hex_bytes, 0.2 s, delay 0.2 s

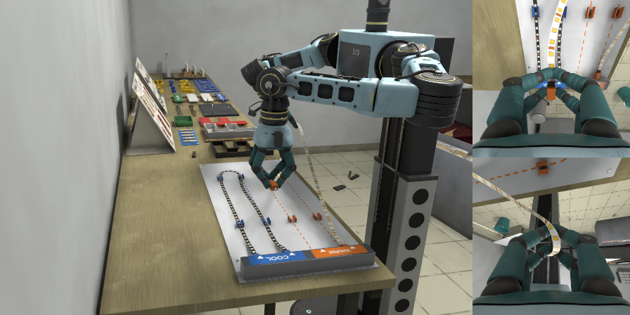R 184 375 1364, 57 82 0, -1 1 100, 0, tips 18 -3 130, 19 6 131, -19 2 130, -19 -7 130. L 82 366 885, -1 100 0, 98 1 20, 0, tips 19 6 127, 19 -3 126, -19 -12 130, -19 13 130. Base. Camera 542, 0 33 94, 100 -1 0

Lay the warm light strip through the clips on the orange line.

8EC86479C7AF900753FFF8008008008008008008008008008008008007EC98A92B7F67F97FEFFF800800800800800800800800800800800800800800800
